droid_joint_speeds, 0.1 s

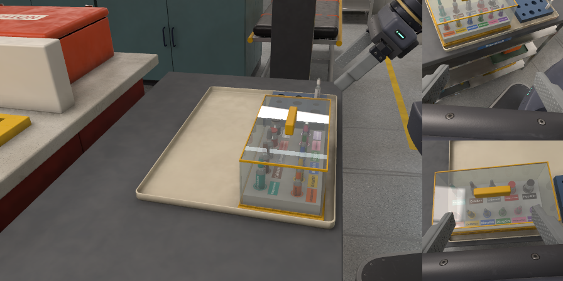R joints -37 34 22 94 114 -78 102, 456 33 1040, 60 -25 -76, -38 -93 0, 100. L joints -11 -36 -19 125 13 65 116, 273 218 1081, 43 -61 -66, -77 -63 7, 110. Torso joints 448. Camera 745 650 1287, -7 -86 -51, -99 11 -4

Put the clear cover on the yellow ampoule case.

done
